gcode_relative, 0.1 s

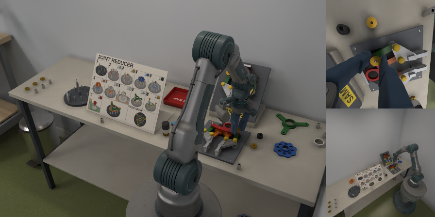R 497 62 909, -9 3 -100, -93 35 9, 25. Base. Camera -573 -523 1911, 59 56 -59, 66 -75 -5

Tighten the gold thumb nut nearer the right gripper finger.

G91 G1 X2.7 Y1.7 Z0.0 A0.4 B-0.1 C-12.6 S0.0
